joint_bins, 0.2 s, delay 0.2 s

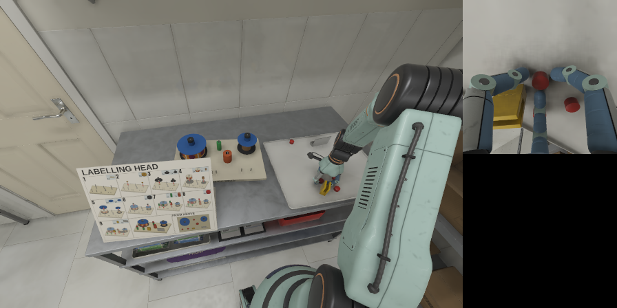R joints 37 43 104 5 29 35, 393 -302 861, 0 0 -100, 24 -97 0, 34, tips 0 -25 147, 22 12 146, -22 13 146. Torso joints 316. Base. Head -12 50. Camera 45 193 1564, 63 -14 -76, -21 -98 0

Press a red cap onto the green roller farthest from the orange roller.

128 128 128 128 128 128 47 128 132 128 125 126 128 132 126 128 128 128 128 128 128 128
